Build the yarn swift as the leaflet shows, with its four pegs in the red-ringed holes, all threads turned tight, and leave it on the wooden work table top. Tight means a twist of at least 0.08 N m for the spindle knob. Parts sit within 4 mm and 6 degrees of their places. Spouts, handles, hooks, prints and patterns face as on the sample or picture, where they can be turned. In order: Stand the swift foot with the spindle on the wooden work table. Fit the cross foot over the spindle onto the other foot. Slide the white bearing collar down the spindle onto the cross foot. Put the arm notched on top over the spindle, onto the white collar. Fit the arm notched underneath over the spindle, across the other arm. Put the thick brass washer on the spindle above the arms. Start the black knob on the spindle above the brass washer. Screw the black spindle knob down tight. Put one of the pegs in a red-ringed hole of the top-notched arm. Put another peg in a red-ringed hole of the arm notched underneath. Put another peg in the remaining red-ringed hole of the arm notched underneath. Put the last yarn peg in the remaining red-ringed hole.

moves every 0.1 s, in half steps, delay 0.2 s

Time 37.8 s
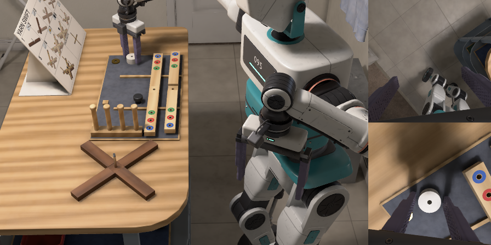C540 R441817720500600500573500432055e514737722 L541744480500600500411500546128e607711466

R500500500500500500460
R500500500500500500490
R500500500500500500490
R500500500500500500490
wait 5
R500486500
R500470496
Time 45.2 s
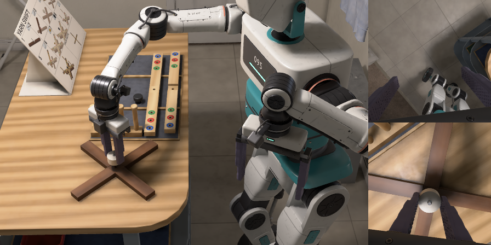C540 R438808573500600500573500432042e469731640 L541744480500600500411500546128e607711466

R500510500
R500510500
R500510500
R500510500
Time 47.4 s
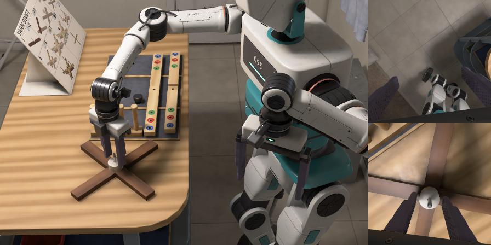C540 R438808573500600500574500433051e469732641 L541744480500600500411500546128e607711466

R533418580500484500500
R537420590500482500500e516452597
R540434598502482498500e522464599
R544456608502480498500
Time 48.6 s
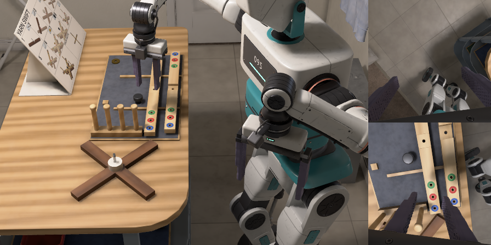C540 R463786635499600499595501469051e489725703 L541744480500600500411500546128e607711466

R544558606502480498500
R544556606502480498500
R540552596500480500500
R535544582500484500500e600530526
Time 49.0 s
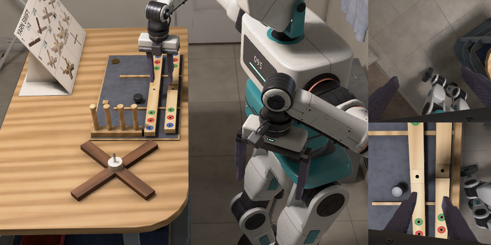C540 R473799659500600500599500484051e511734720 L541744480500600500411500546128e607711466

R526534563502488500500
R516522541502492500500
R509514526502494498500
R505506514
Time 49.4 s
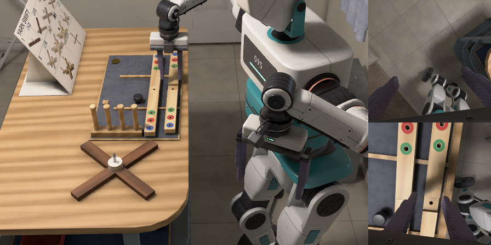C540 R480808675499600499600501495051e533741727 L541744480500600500411500546128e607711466

R502502506
hold
hold
R500508500
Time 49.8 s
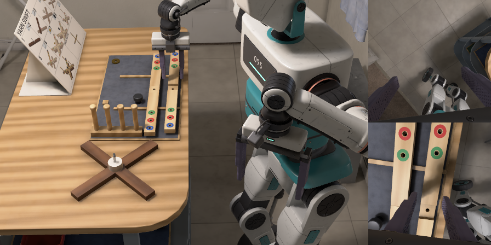C540 R481809678500600500600500497051e537741728 L541744480500600500411500546128e607711466

R500516500
R500524500
R500530500
R502526500
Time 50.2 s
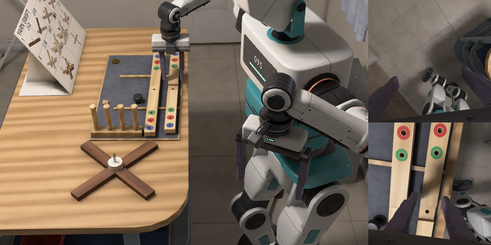C540 R481812678500600500600500497051e537741728 L541744480500600500411500546128e607711466

R500518502
R500508500
R500502500
hold
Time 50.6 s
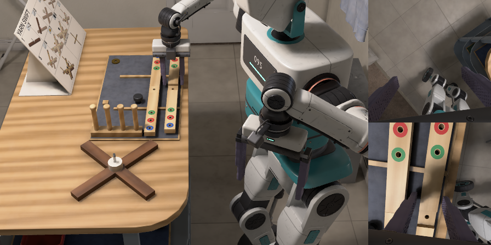C540 R481817678500600500600500497051e536740728 L541744480500600500411500546128e607711466

hold
R500500500500500500460
R500500500500500500460
R500500500500500500460
R500500500500500500460
R500500500500500500490
R500500500500500500490
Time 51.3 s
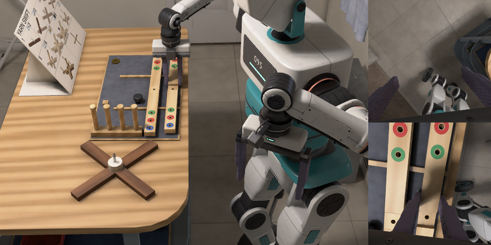C540 R481817678500600500600500497035e536740728 L541744480500600500411500546128e607711466

R500500500500500500490
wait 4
R500486500
R500470498
R495444490500498500500e496510500
R489422479500494500500
R475418453500490500500
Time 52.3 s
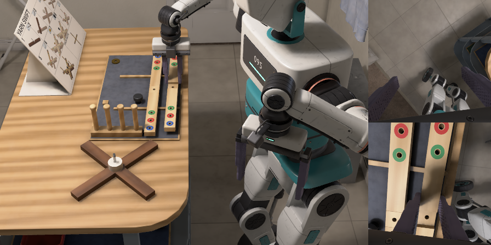C540 R481814678500600500600500497035e537740728 L541744480500600500411500546128e607711466

R462424430500484500500
R453430415500480500500
R451432405498480500500
R448432403498480500500
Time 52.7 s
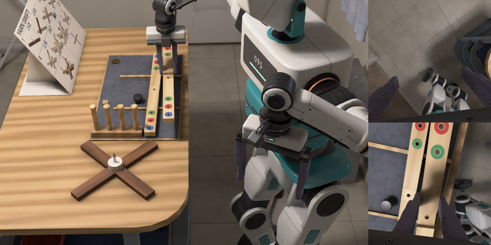C540 R476797668500600501600500505035e524738725 L541744480500600500411500546128e607711466

R448436401498478500500
R446450397498476500500
R444468391498476502500
R442484387498476502500e422466404
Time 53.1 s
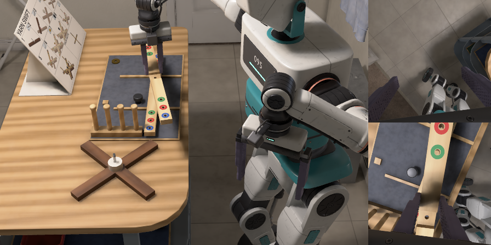C540 R465782647501600500598499521035e499728712 L541744480500600500411500546128e607711466

R440496387498474502500e430472396
R440500387500474502500e440480393
R440500387498474502500e448486389
R440500387498474502500e457492384
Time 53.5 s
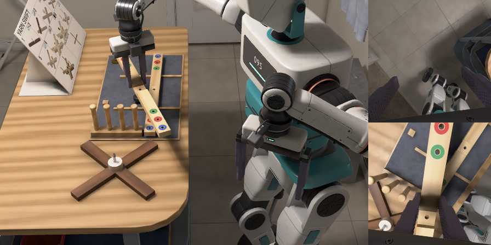C540 R452778623501600501592499539035e481720691 L541744480500600500411500546128e607711466

R438502387498476502500e467498380
R442508393498476502500e477504381
R446516403498478502500e488508389
R456544422498482504500
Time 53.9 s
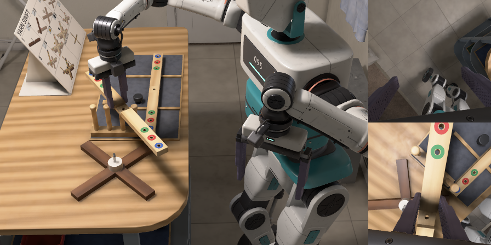C540 R439778598501600501583499556035e472718664 L541744480500600500411500546128e607711466

R465568442498486504500
R472580460500490502500
R478576473500494502500
R487558485498496502500
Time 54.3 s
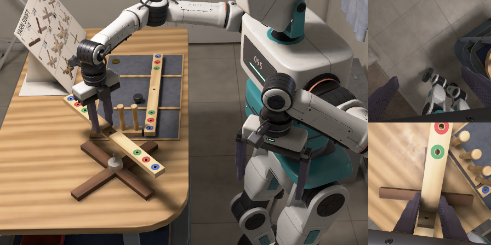C540 R430786580501600500574499567035e470723643 L541744480500600500411500546128e607711466

R492536492
R494518496500498500500
R498508498
R500502498
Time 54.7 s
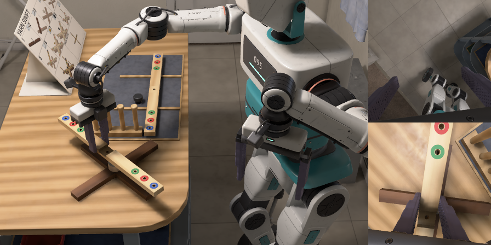C540 R427799575500600500572500569035e470730637 L541744480500600500411500546128e607711466

hold
hold
hold
hold
R502500502
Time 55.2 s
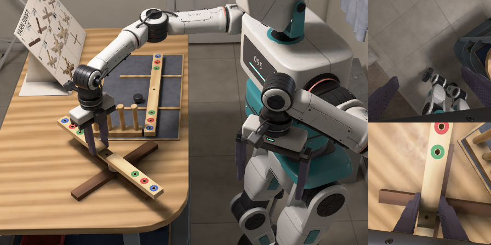C540 R427800575500600500571500570035e470730636 L541744480500600500411500546128e607711466

R504500506
R506498508
R506498508
R508498506
R508498508
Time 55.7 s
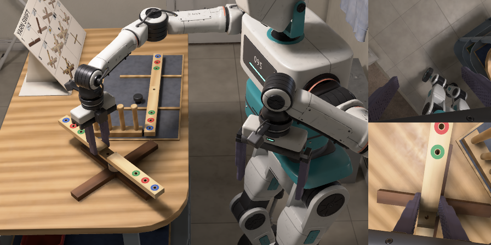C540 R428801576500600500572500570035e470730638 L541744480500600500411500546128e607711466

R508498508
R508498508
R508498508
R508498508
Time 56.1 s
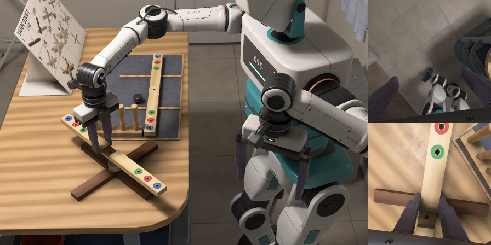C540 R429801577500600500571500570035e469730641 L541744480500600500411500546128e607711466

R506502506
R504504506
R504508504
R502508502
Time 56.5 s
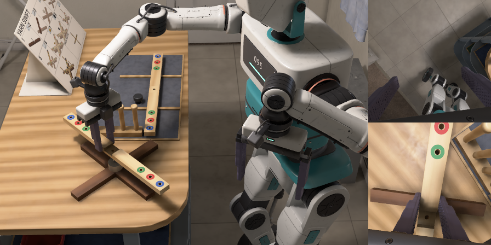C540 R431801579500600500571500570035e469730643 L541744480500600500411500546128e607711466

R500510500
R500510500
R502510500
R502510500
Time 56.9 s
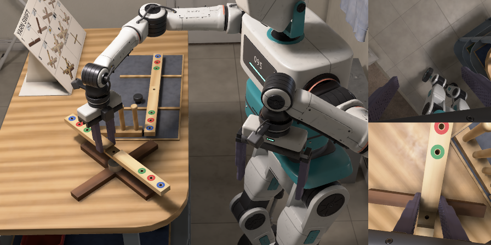C540 R431803579500600500572500570035e469731644 L541744480500600500411500546128e607711466

R500510500
R500510500
R500512500
R500498500
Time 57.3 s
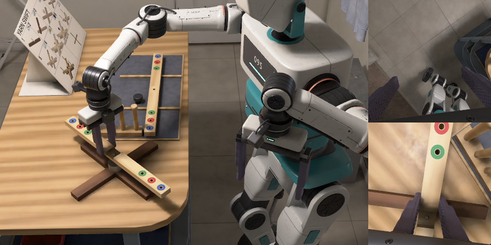C540 R431805579500600500571500570035e469732644 L541744480500600500411500546128e607711466

R500498500
hold
hold
hold
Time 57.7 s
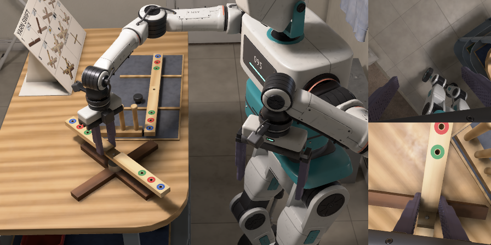C540 R431805579500600500572500570035e469732644 L541744480500600500411500546128e607711466

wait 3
R498500500
hold
hold
R500500500
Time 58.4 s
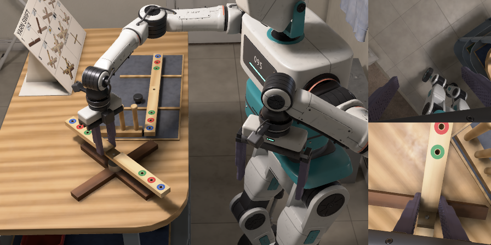C540 R431805579500600500572500570035e469732644 L541744480500600500411500546128e607711466

R500502500
R500506500
R500508500
R500508500
R500510500
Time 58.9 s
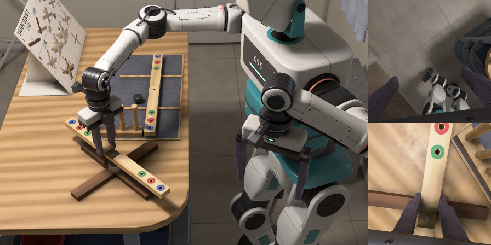C540 R431806579500600500572500570035e469732644 L541744480500600500411500546128e607711466

R502510500
R502510500
R500510500
R500508500
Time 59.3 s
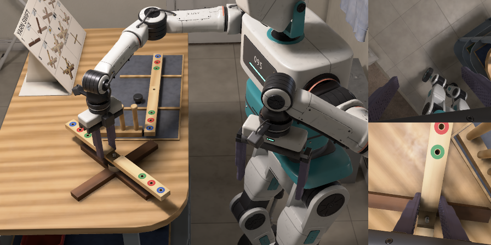C540 R431808579500600500572500570035e469733644 L541744480500600500411500546128e607711466

R500508500
R500506500
hold
hold
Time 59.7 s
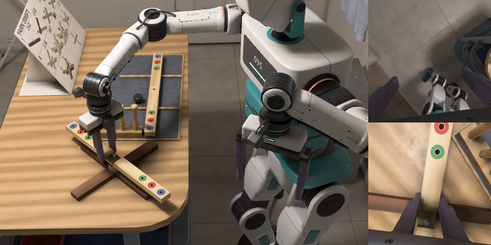C540 R431810579500600500572500570035e469734644 L541744480500600500411500546128e607711466

R500502500500500500510
hold
hold
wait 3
R500492500
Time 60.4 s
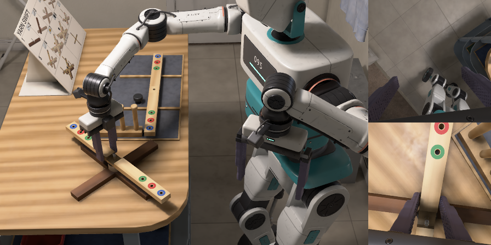C540 R431811579500600500571500570045e469735644 L541744480500600500411500546128e607711466

R500478500
R500454504
R505428512500502500500
R512412529500508500500
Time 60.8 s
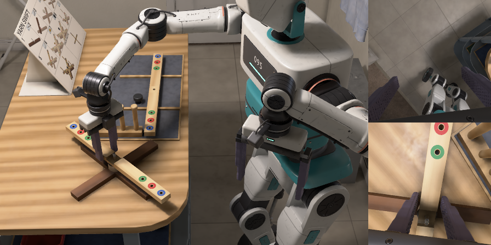C540 R431809579500600500571500570045e469734644 L541744480500600500411500546128e607711466

R519408557500514500500
R529416581500520498500
R534432598500524498500
R538456610500526498500
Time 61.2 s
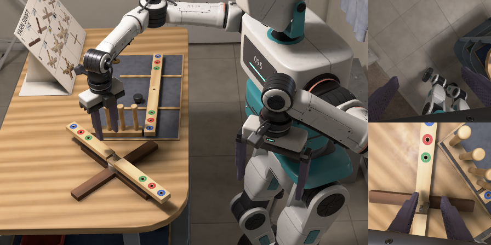C540 R434791586499600500575501566045e469725653 L541744480500600500411500546128e607711466

R541482618500528498500
R543500622502528498500
R543506622502530498500e552506609
R543518620502530498500
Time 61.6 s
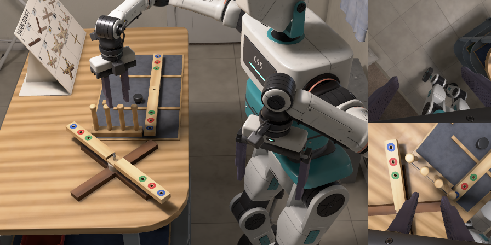C540 R441781609499600499587501550045e474721677 L541744480500600500411500546128e607711466

R541538616502528498500
R538556612502526498500
R538564606500526498500
R538566604500526498500
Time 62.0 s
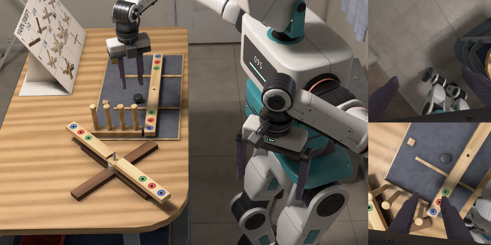C540 R450785635499600500595501530045e487725701 L541744480500600500411500546128e607711466

R536566604502524498500
R534560596502522500500
R529552585502520500500
R522540567502516500500
